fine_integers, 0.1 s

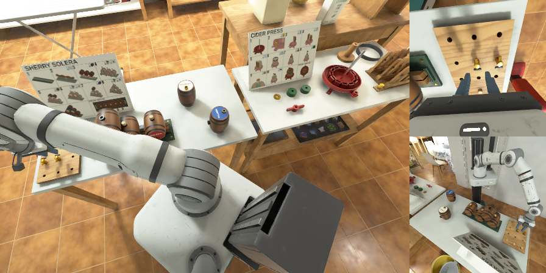R 725 224 81, 17 -13 -98, 64 77 0, 34. Base. Head -55 61. Camera -39 97 833, 28 -40 -87, -82 -57 0
72538,22396,8052,9972,27633,-1026,3354,0,0,0,-9598,10638

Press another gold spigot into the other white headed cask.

72232,22714,5955,9986,27727,-1090,3354,20,0,-1,-9596,10637
